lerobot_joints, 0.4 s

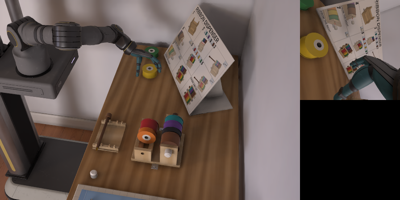R joints 33 68 67 121 42 -72 -100, 508 123 78, 28 -40 -87, 94 32 15, 81, tips 13 -9 104, 18 88 105, 3 88 105. Torso joints 575. Base. Camera 721 -986 1024, -13 70 -70, 98 18 0
{"j1.pos": 32.9, "j2.pos": 67.9, "j3.pos": 66.6, "j4.pos": 121.0, "j5.pos": 42.4, "j6.pos": -72.3, "j7.pos": -100.4, "grip.pos": 100, "thumb_x.pos": 12.6, "thumb_y.pos": -8.8, "thumb_z.pos": 103.8, "index_x.pos": 17.7, "index_y.pos": 87.8, "index_z.pos": 104.7, "middle_x.pos": 3.5, "middle_y.pos": 88.1, "middle_z.pos": 105.3, "t1.pos": 574.7, "forward.pos": 0.0, "left.pos": 0.0, "turn_left.pos": 0.0}

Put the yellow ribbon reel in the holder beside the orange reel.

{"j1.pos": 4.0, "j2.pos": 74.9, "j3.pos": 59.2, "j4.pos": 101.9, "j5.pos": 48.5, "j6.pos": -90.5, "j7.pos": -108.9, "grip.pos": 100, "thumb_x.pos": 12.6, "thumb_y.pos": -8.7, "thumb_z.pos": 104.1, "index_x.pos": 17.6, "index_y.pos": 87.4, "index_z.pos": 104.6, "middle_x.pos": 3.0, "middle_y.pos": 88.3, "middle_z.pos": 105.3, "t1.pos": 575.0, "forward.pos": -0.3, "left.pos": 0.0, "turn_left.pos": 0.0}
